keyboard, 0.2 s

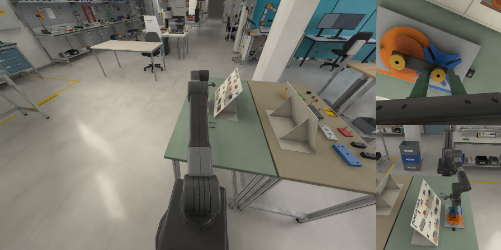R 117 606 904, 0 100 0, 25 0 -97, 35. Base. Camera 675, 0 70 71, 100 0 0

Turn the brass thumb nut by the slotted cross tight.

> a1 w1 x35
